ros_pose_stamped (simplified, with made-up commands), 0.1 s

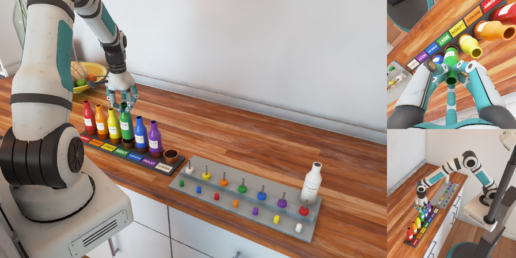R 453 397 187, 0 0 -100, 95 32 0, 19, tips 0 -17 146, 16 -5 145, 10 14 145, -11 15 146, -17 -6 145. Base. Camera -40 -514 774, 56 60 -57, 73 -69 -1
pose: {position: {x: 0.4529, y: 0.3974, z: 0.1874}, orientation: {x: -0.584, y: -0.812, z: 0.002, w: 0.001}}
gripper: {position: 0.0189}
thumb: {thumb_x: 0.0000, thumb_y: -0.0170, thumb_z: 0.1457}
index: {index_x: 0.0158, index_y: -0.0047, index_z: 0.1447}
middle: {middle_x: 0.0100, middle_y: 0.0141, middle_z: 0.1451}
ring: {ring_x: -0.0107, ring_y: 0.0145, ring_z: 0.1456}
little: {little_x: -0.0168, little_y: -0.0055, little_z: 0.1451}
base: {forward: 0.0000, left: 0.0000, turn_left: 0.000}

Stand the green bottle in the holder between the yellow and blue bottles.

pose: {position: {x: 0.4528, y: 0.3979, z: 0.1836}, orientation: {x: -0.584, y: -0.812, z: 0.000, w: 0.001}}
gripper: {position: 0.0040}
thumb: {thumb_x: 0.0000, thumb_y: -0.0021, thumb_z: 0.1369}
index: {index_x: -0.0031, index_y: 0.0009, index_z: 0.1329}
middle: {middle_x: -0.0034, middle_y: -0.0014, middle_z: 0.1330}
ring: {ring_x: 0.0040, ring_y: -0.0027, ring_z: 0.1316}
little: {little_x: 0.0029, little_y: -0.0008, little_z: 0.1331}
base: {forward: 0.0000, left: -0.0001, turn_left: 0.000}
